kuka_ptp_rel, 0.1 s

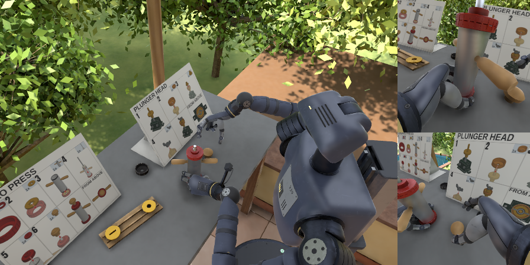R joints 132 131 -127 133 -99 58 -145, 361 -372 919, 17 56 -81, 96 -29 -1, 79, tips 15 0 125, 24 94 125, 6 94 125, -10 40 66, -22 39 59. L joints 42 5 -87 106 -16 -65 120, 412 -224 839, 18 -75 -64, -98 -6 -21, 64, tips 18 -14 124, 21 -98 125, 1 -89 130, -10 -40 65, -22 -39 59. Torso joints 637. Base. Camera 384 550 1858, 2 -71 -70, -100 -6 3

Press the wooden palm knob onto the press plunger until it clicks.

R: PTP_REL {A1 -1.23, A2 -0.25, A3 0.16, A4 -0.37, A5 0.82, A6 -1.08, A7 -0.95}
R: GRIP(79.4)
L: PTP_REL {A1 0.07, A2 0.01, A3 0.05, A4 0.18, A5 0.11, A6 -0.15, A7 -0.09}
L: GRIP(49.7)
SET_torso({t1 -1.1})
